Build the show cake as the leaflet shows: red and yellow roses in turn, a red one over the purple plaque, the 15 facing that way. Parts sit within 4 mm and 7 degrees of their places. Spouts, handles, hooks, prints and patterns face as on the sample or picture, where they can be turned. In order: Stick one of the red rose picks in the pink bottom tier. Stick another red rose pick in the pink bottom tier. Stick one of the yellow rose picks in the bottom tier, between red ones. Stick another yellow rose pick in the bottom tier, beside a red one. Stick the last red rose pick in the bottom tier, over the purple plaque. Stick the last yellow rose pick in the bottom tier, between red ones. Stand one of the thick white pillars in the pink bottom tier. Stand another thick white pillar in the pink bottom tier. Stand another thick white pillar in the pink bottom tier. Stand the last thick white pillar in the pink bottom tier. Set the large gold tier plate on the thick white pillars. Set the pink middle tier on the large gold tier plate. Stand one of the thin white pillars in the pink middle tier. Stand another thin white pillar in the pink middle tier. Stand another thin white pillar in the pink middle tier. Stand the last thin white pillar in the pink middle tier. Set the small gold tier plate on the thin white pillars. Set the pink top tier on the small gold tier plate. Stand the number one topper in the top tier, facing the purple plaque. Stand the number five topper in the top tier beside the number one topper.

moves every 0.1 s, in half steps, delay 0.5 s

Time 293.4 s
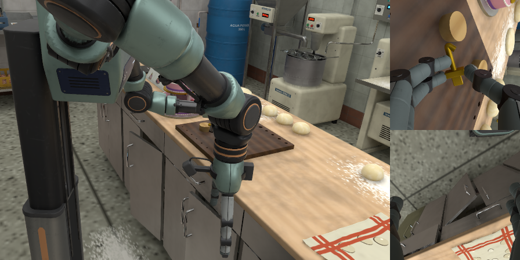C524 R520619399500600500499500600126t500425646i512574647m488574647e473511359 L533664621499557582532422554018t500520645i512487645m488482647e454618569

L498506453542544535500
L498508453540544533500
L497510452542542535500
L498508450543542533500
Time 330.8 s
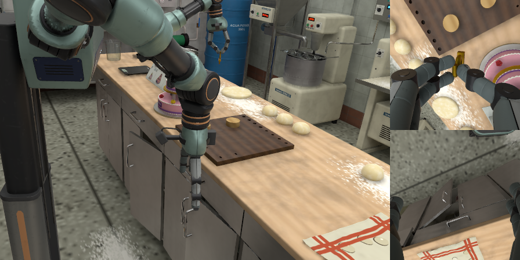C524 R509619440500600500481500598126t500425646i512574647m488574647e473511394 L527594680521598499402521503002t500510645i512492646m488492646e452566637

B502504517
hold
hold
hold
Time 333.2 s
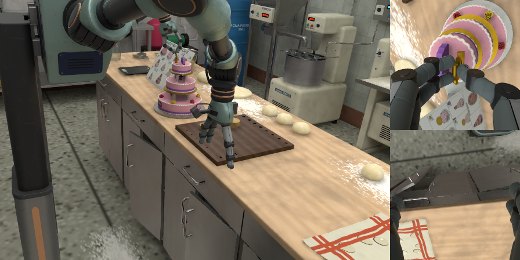C524 R522619475500600500459500591126t500425646i512574647m488574647e495511419 L482605711535594504407535486002t500510645i512492646m488492646e412575652

L499512498
L499512498
L499512498
L499508498
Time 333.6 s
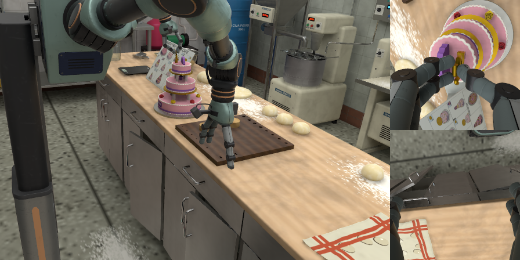C524 R522619475500600500459500591126t500425646i512574647m488574647e495511419 L483606712535594503407535486002t500510645i512492646m488492646e413575652

L499504498i500506497m500504499
Lt500493498i500507497m500505499
Lt500492497i500508496m500506498
Lt500491497m500507498
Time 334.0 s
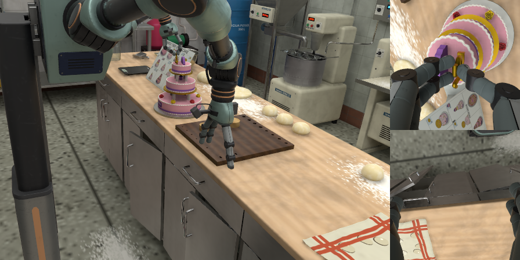C524 R522619475500600500459500591126t500425646i512574647m488574647e495511419 L483608712535594503407535486002t500510645i512492646m488492646e413576652

L499506498
L499508498i500508497
hold
hold
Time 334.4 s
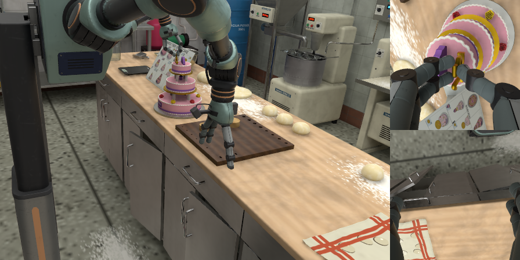C524 R522619475500600500459500591126t500425646i512574647m488574647e495511419 L483609712535594504407535486002t500510645i512492646m488491646e413576652

L499504498500500500500
hold
Lt500491496i500510496m500509496
L500510500498500508500t500489495i500511495m500510496
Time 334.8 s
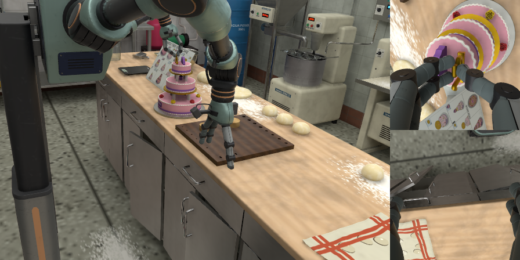C524 R522619475500600500459500591126t500425646i512574647m488574647e495511419 L483610712535594504407535486001t500510645i512492646m488491647e413577651

L504516498496500514500
L505512497497500511500
L501508497
hold
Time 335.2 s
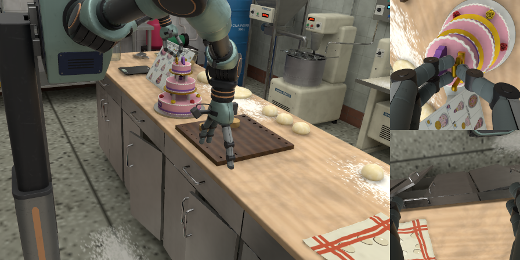C524 R522619475500600500459500591126t500425646i512574647m488574647e495511419 L483610712535594504407535486001t500509645i512491646m488491647e413577651

hold
L498512501498500505500
L503516501499500510500
hold
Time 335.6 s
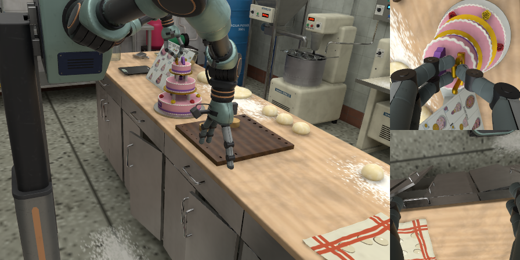C524 R522619475500600500459500591126t500425646i512574647m488574647e495511419 L484611712529596503405529486000t500509645i512492646m488492647e418575651

hold
hold
hold
L497508499t500492497i500507498m500508497
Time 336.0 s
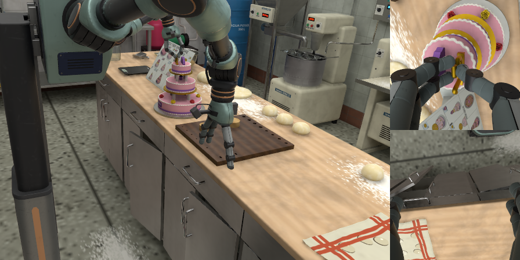C524 R522619475500600500459500591126t500425646i512574647m488574647e495511419 L484611712527596503405528486000t500509645i512492646m488492647e420574650

L497502499t500497499i500503499m500503499
L497502499t500501500i500499500m500499500
Lt500502500i500498500m500498500
Lt500503500i500497500m500497500
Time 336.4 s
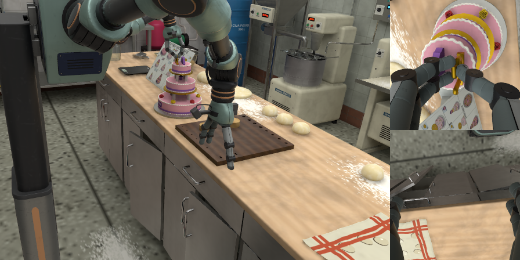C524 R522619474500600500459500591126t500425646i512574647m488574647e495511419 L485612712525597503404525486000t500509645i512492646m488492646e422574650

L496498497t500504500i500496500m500496500
L496482497t500505500i500495500m500495500
L496468497
L497460499
